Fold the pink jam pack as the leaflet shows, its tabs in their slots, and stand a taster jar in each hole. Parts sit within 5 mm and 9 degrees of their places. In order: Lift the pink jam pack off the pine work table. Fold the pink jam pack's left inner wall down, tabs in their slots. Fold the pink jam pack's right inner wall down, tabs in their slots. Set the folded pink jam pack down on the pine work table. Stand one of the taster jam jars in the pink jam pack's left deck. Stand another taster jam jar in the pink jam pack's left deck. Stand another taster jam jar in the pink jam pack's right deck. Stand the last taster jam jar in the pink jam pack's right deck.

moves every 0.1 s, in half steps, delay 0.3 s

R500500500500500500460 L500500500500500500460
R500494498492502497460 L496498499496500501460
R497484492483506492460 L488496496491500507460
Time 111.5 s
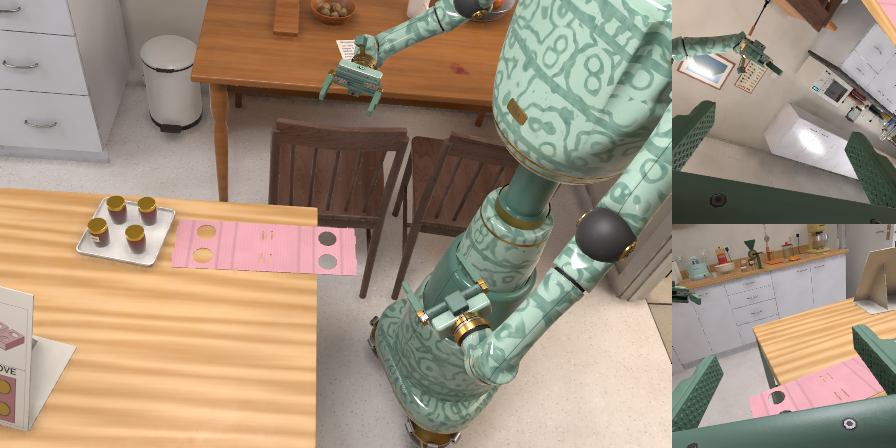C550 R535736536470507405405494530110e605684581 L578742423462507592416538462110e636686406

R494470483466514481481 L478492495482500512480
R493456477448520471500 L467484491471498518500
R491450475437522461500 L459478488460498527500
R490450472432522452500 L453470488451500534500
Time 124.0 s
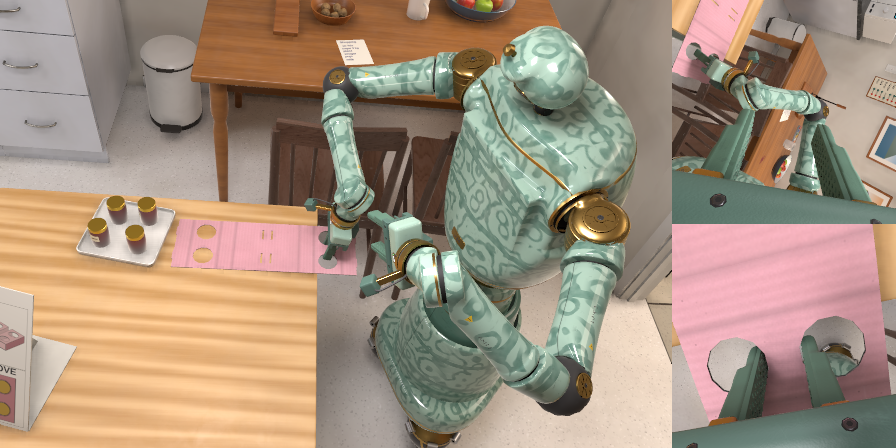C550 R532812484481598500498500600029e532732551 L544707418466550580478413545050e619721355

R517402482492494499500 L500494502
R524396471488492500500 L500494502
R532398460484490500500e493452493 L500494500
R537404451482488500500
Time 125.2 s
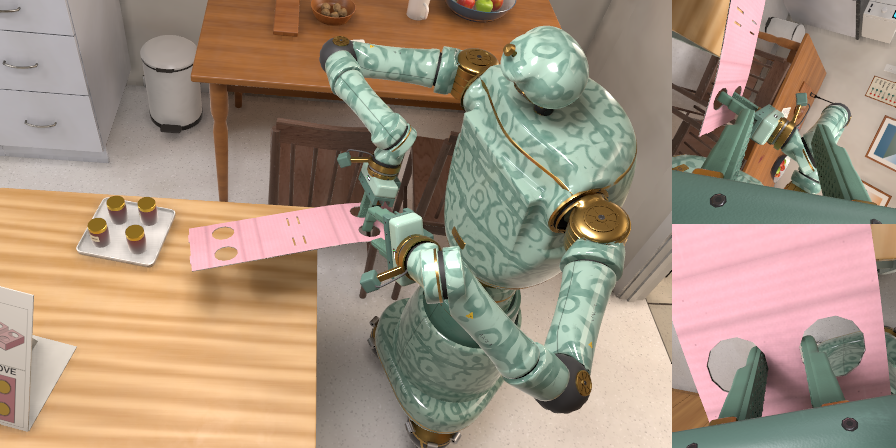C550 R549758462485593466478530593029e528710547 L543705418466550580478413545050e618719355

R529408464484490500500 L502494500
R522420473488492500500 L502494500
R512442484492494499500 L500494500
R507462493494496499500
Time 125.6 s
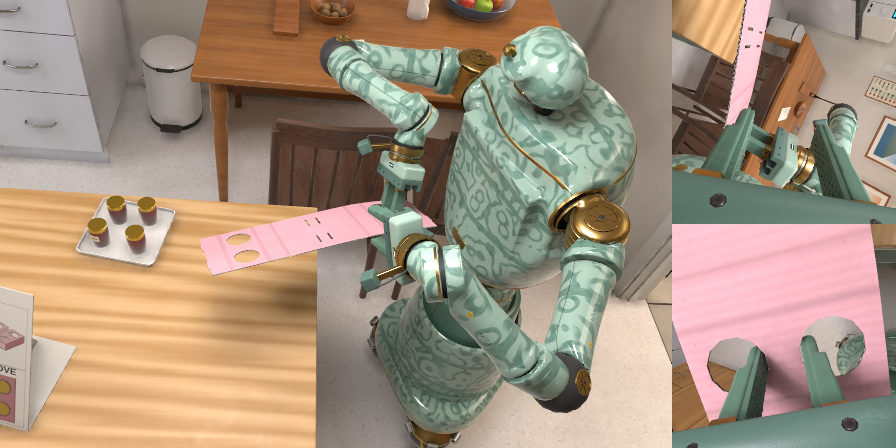C550 R558738451490587451469544584029e528704539 L543704418466550580478413545050e617719355

R502480498
hold
R502498500
hold
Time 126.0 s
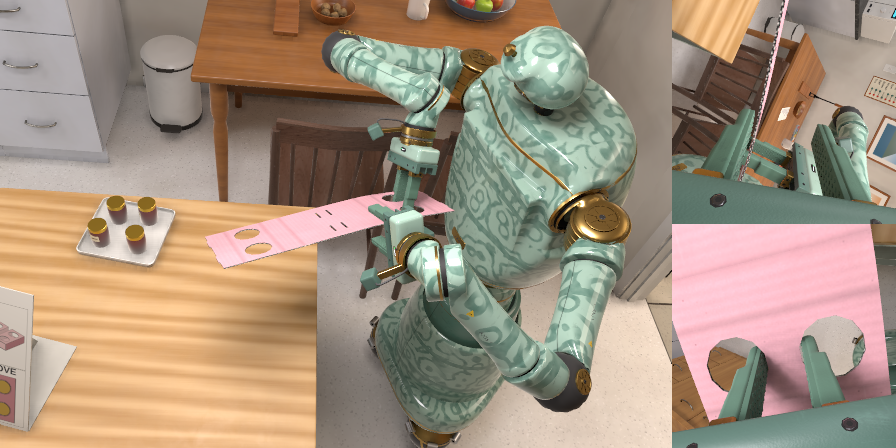C550 R561725447492583445466550580029e528699536 L543703417466550580478413545050e617718355

L500500502
L497512510
L491528519
L486540530500500502500
L480548542
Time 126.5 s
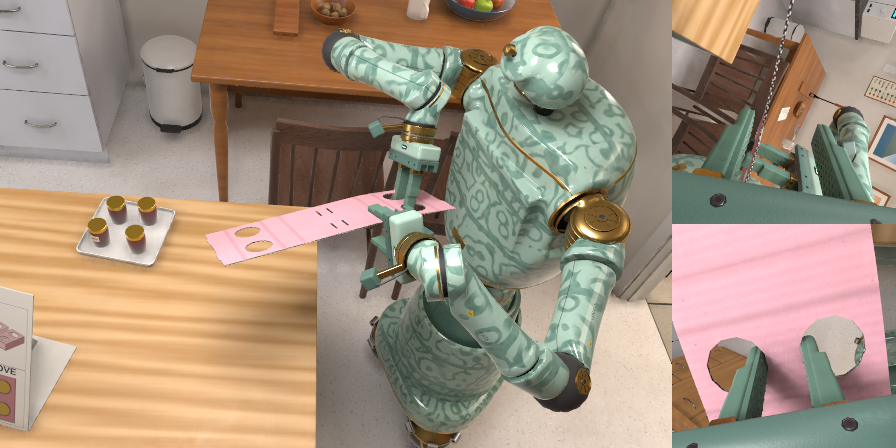C550 R561724446492583445466550580029e529698536 L543703417466550580478413545050e617718356

L479544548
L479538548
L485528538
L490518529
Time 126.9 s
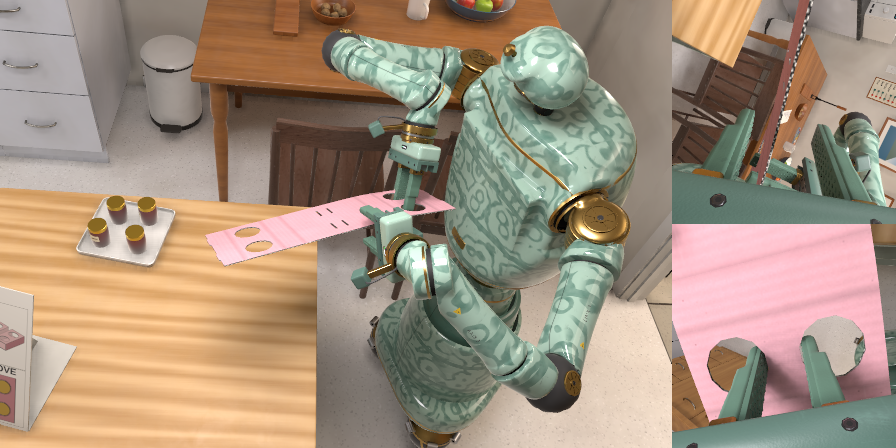C550 R561724446492583445466550580029e529698536 L540711423465550580478413545050e615723357

L496508516
hold
hold
L500500500498500500460
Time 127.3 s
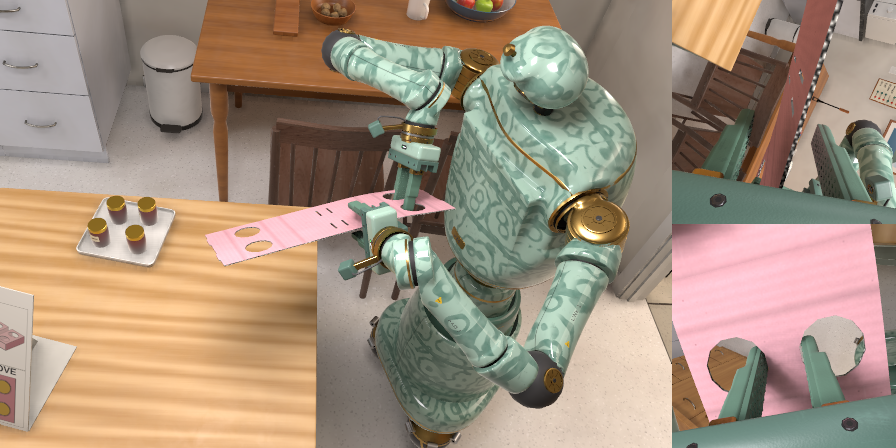C550 R561724446492583445466550580029e529698536 L536717432465550580478413545050e611727360

L500500500498500500460
L502498500500500500468
L502498500
hold
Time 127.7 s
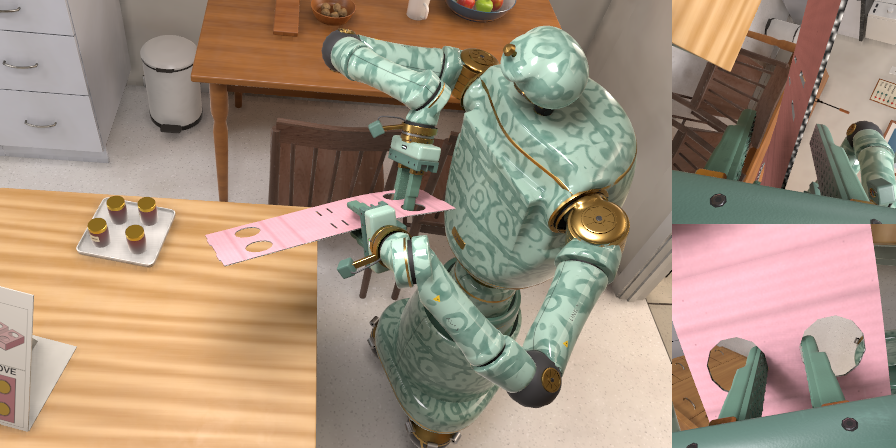C550 R561724446492583445466550580029e529698536 L536718432465550579478413545032e610727361

hold
R500500500500500500515
hold
hold
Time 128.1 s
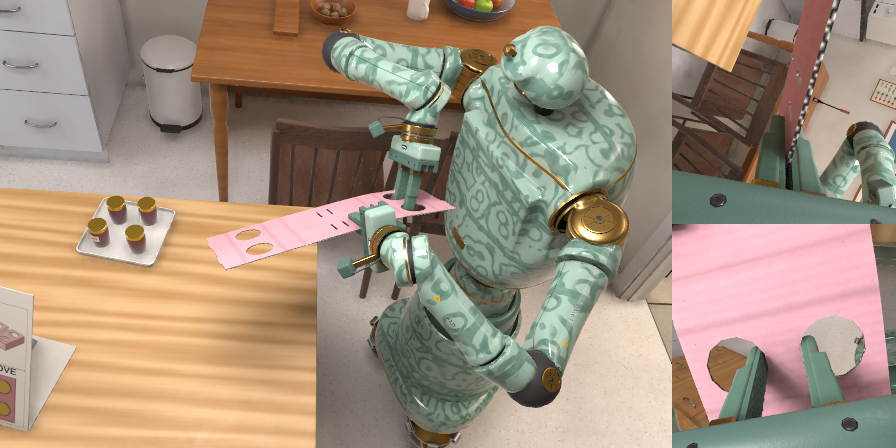C550 R561724446493583445466550579029e529698536 L536718432465550579478413545002e610727361

hold
R499494504502500498500
R497484508505496493500
R490478515509492479500 L504498503500500502500
R477474523513494465500 L505500505501502504500
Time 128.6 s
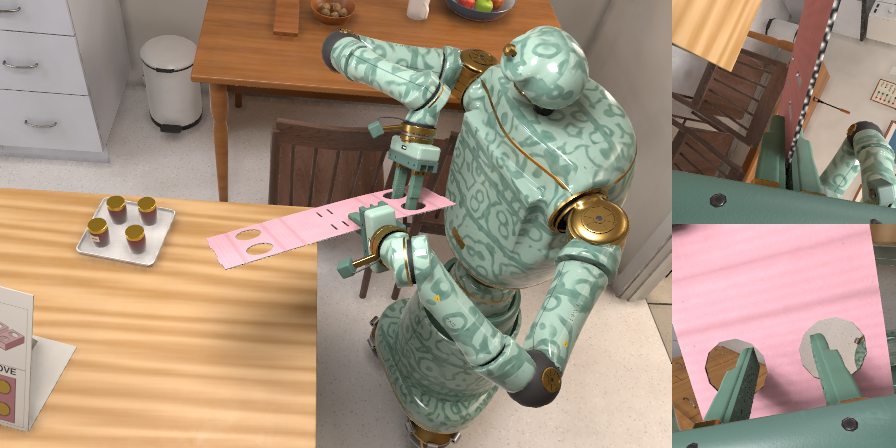C550 R561724446493583445466550579044e529698536 L536718432465550579478413545002e610727361

R460480527516502454500 L511500508505502509500
R444492527522512446500 L516500512507504511500
R436502525524522441500 L522498515508504515500
R430504525523528439500 L524498517510506517500
